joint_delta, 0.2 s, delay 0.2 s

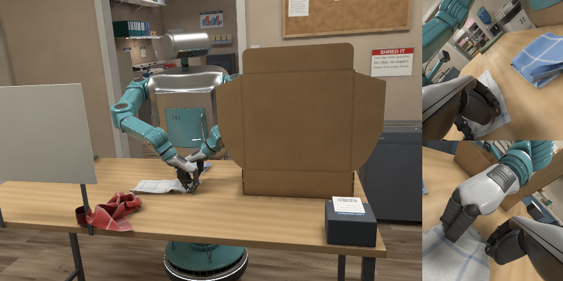R joints 87 -4 -94 53 105 -51 -43, 522 125 14, 0 -2 -100, -2 100 -2, 0, tips 18 45 121, 22 59 125, 4 57 124. L joints 77 52 -88 109 97 -42 -38, 435 114 14, 1 -11 -99, -11 99 -11, 0, tips 16 -42 122, 21 -54 124, 4 -55 124. Torso joints 256. Base. Camera 1676 559 536, -93 -27 -27, -26 96 -7

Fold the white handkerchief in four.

R499506498503498497498500t499503499i499491498m500497499 L475509515494533523453500t500495498i500504498m500501499 B500500500
